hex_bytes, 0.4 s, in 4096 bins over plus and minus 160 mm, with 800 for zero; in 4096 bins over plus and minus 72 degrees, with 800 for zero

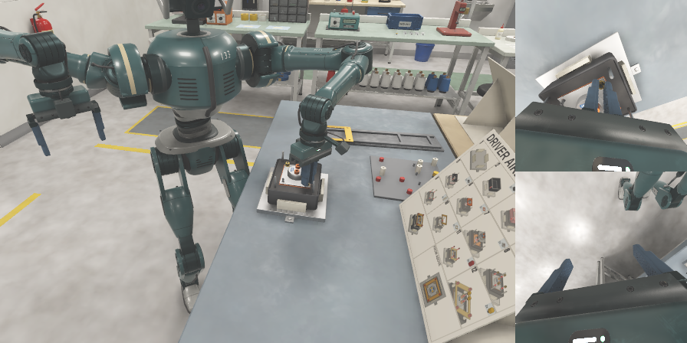R -426 369 671, 0 100 0, 79 0 61, 110. L 141 517 731, -1 100 -1, -79 -1 -61, 10. Base. Camera 604, 0 56 83, 100 -1 0

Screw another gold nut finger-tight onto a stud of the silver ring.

8008008008008008000008018008008007F6D97FF7800800800
